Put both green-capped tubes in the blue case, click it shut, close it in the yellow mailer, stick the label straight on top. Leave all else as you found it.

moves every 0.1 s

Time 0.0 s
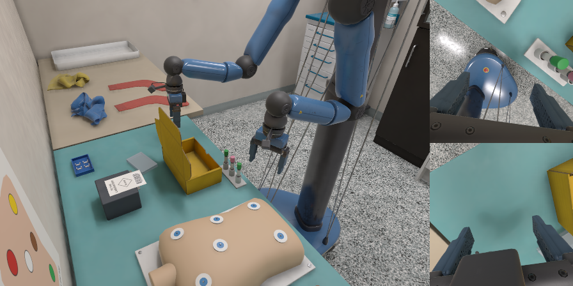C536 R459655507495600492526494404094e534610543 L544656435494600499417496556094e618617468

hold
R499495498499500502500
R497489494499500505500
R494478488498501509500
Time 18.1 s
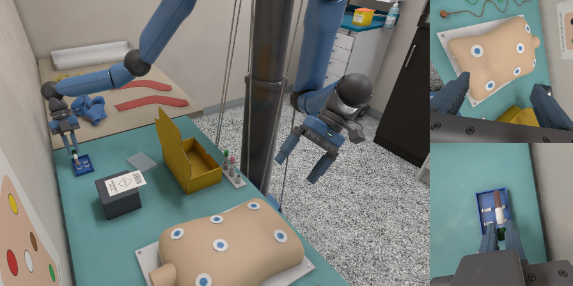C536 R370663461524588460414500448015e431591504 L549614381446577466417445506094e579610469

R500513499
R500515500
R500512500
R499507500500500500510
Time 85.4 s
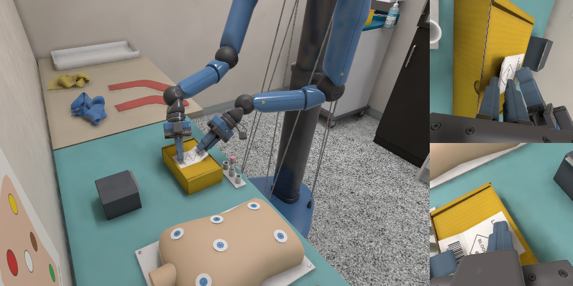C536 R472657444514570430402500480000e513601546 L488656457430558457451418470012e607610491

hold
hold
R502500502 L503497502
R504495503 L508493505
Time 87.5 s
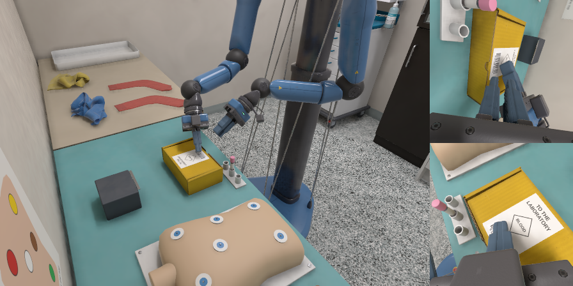C536 R488656454514571431402500480000e526608559 L503644466430558457451418470012e623608491

R502511501
R500507500
hold
hold
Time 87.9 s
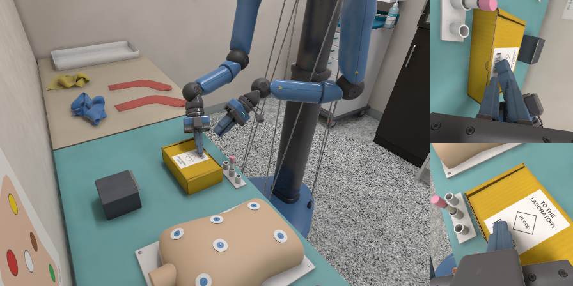C536 R488658454514570430402500480000e526608560 L503644466430558457451418470012e623608491

R498497501 L501494493500500500540
R496487503501500500540 L502486485500500500540
R489473508500500500540 L504477476500500500540
R483465514500500500540 L506472471500500500540
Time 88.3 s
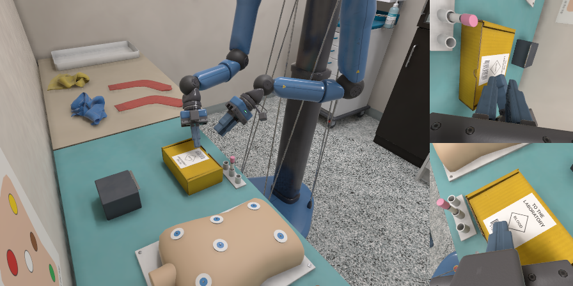C536 R486652456514571431402500480000e526608561 L504638460430558457451418470017e624608493

R478463518500500500540 L506475476500500500540
R475466519500500500540 L504483483500500500540
R479474516500500500540 L501491491500500500540
R486483510500500500540 L500497497500499500540
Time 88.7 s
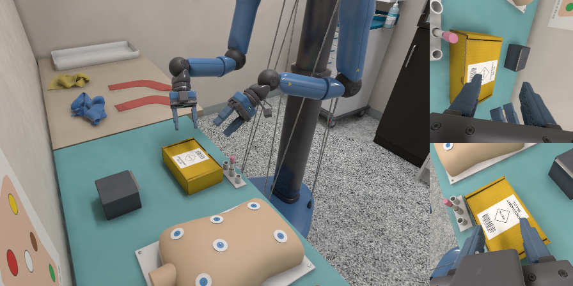C536 R475636465514571430402500480064e523607561 L506630452430558458451418470066e623608496

R494492504500500500538 L500500499500499500535
hold
hold
R500500500
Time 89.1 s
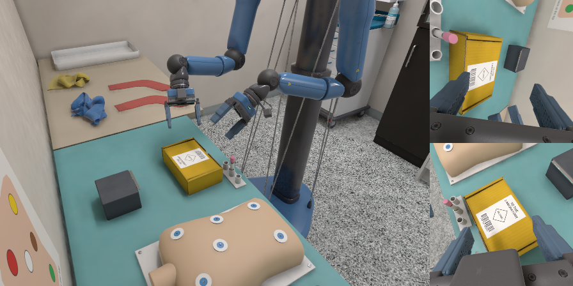C536 R474635465514571430402500480094e523607561 L506630452431558457451418470094e623608496

hold
hold
hold
hold
hold
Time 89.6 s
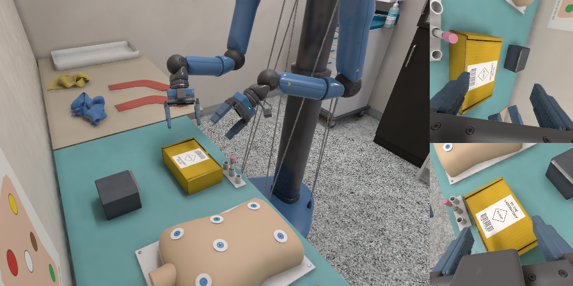C536 R474635465514571430402500480094e523607561 L506630452431558457451418470094e623608496

L501500501
hold
hold
hold
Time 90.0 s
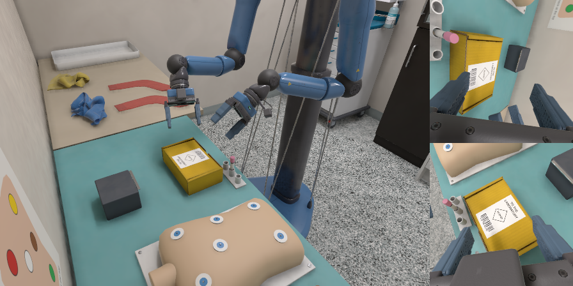C536 R474635465514571430402500480094e523607561 L506630452431558457451418470094e624608496

hold
hold
hold
hold
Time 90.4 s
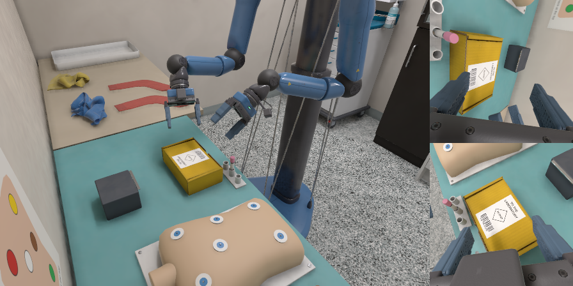C536 R474635465514571430402500480094e523607561 L506630452431558457451418470094e624608496

hold
hold
hold
hold
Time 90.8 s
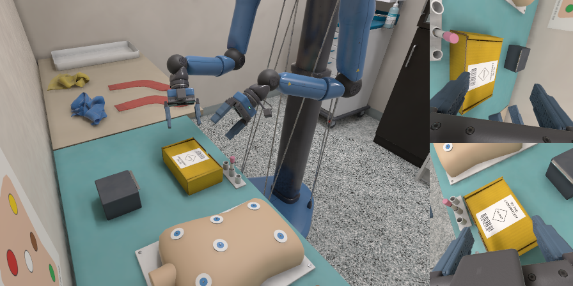C536 R474635465514571430402500480094e523607561 L506630452431558457451418470094e624608496

done
